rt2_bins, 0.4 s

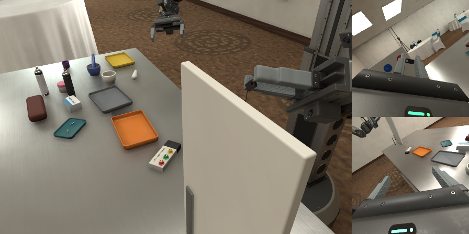R 454 -364 171, 47 84 -28, 85 -52 -12, 110. L 673 399 358, 88 -43 22, -15 -67 -72, 24. Camera 925 653 531, -36 -74 -56, -89 46 -3

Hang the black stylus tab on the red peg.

0 128 128 128 128 128 128 0 148 149 119 134 112 121 255
